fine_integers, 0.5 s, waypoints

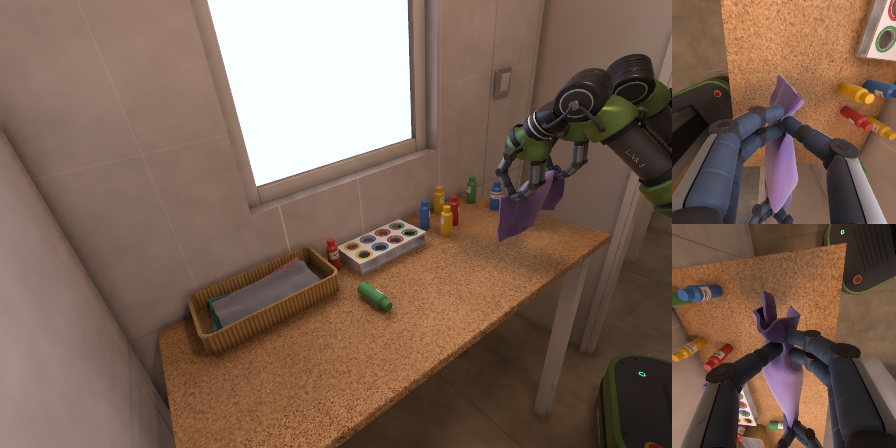R 490 4 187, 13 -5 -99, -89 43 -14, 3, tips 0 -10 143, 12 9 144, -12 11 145. L 565 163 188, 12 -5 -99, 90 -42 13, 0, tips 0 6 142, 12 -9 145, -12 -8 145. Base. Camera 504 949 517, 53 -72 -45, -84 -53 -13
49003,441,18672,-16252,25865,-1703,280,0,-960,14283,1151,938,14449,-1151,1122,14507,56479,16278,18775,25587,16207,1127,0,0,589,14188,1151,-853,14481,-1152,-804,14483,0,0,0

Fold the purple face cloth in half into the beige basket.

49801,1423,17472,-15467,24753,87,0,0,548,13517,1152,-117,14027,-1152,-135,13966,57216,16983,20775,26110,16421,2252,0,0,-269,13762,1151,-30,14152,-1152,27,14130,23,24,0
